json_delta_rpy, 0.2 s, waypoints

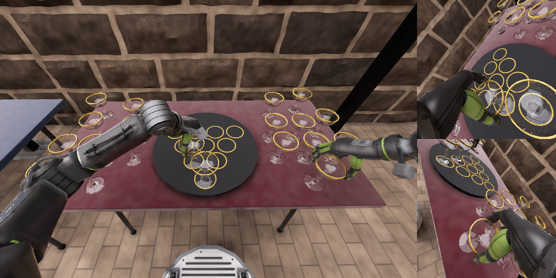R 386 -400 91, -1 1 -100, 76 65 0, 83, tips 15 -3 124, 23 94 126, 6 95 126, -10 40 66, -22 39 60. L 469 57 110, 1 1 -100, -91 42 0, 85, tips 15 4 124, 24 -95 125, 6 -96 125, -10 -43 56, -22 -42 51. Base. Head 0 48. Camera 100 -2 545, 67 0 -74, 0 -100 0

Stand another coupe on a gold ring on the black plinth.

{"right": {"position": {"x": 0.1, "y": 0.2, "z": 0.6}, "grip": 0.73, "thumb": {"thumb_x": 1.0, "thumb_y": 8.0, "thumb_z": 2.0}, "index": {"index_x": 0.0, "index_y": 3.0, "index_z": 1.0}, "middle": {"middle_x": 0.0, "middle_y": 2.0, "middle_z": 0.0}, "ring": {"ring_x": 0.0, "ring_y": 0.0, "ring_z": -3.0}, "little": {"little_x": 1.0, "little_y": 1.0, "little_z": -2.0}}, "left": {"position": {"x": -0.1, "y": 0.3, "z": -0.1}, "grip": 1.00, "thumb": {"thumb_x": 0.0, "thumb_y": 9.0, "thumb_z": -1.0}, "index": {"index_x": 0.0, "index_y": -11.0, "index_z": -1.0}, "middle": {"middle_x": 0.0, "middle_y": -11.0, "middle_z": 0.0}, "ring": {"ring_x": 0.0, "ring_y": 2.0, "ring_z": 3.0}, "little": {"little_x": 0.0, "little_y": 1.0, "little_z": 3.0}}, "head": {"pan": 0.0, "tilt": 0.1}}
